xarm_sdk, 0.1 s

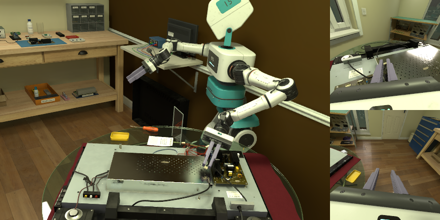R 638 -37 268, 81 12 -58, 14 -99 -1, 44. L 343 705 158, 50 76 -42, 87 -46 20, 13. Base. Camera 719 1734 888, -16 -90 -42, -99 14 6
right.set_servo_cartesian([637.5, -37.4, 267.5, -179.5, -54.8, 7.8])
right.set_gripper_position(289)
left.set_servo_cartesian([342.9, 704.5, 158.3, 155.1, -62.2, 84.3])
left.set_gripper_position(85)
base.move(0.0, 0.0, 0.0)

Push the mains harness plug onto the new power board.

right.set_servo_cartesian([637.5, -37.5, 267.7, -179.4, -54.8, 7.8])
left.set_servo_cartesian([330.9, 708.9, 163.7, 160.7, -55.2, 79.5])
left.set_gripper_position(0)
